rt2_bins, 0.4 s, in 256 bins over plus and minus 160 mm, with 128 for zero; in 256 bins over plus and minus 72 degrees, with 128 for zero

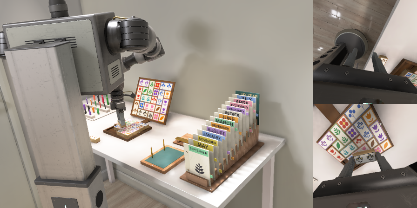R 416 -8 879, -1 0 -100, -81 -58 1, 62. L 264 214 882, 0 0 -100, 92 -39 0, 44. Base. Camera -890 -581 1452, 91 25 -33, 23 -97 -11

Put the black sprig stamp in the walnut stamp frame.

0 130 165 124 128 128 161 130 128 128 128 128 128 128 153 128 128 128
